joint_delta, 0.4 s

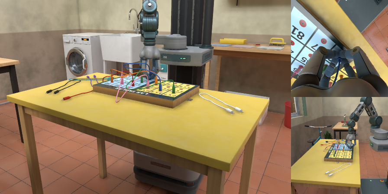R joints 82 -109 27 122 0 30 -57, 377 -15 52, 1 0 -100, 11 99 0, 5, tips 0 -9 152, 9 0 152, 0 14 154, -14 0 155. Torso joints 573. Base. Camera 1515 556 349, -84 -44 -31, -46 89 -1

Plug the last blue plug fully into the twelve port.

R500500512497499494500495t500517489i471500477m500465473r536500472 T499 B500500500
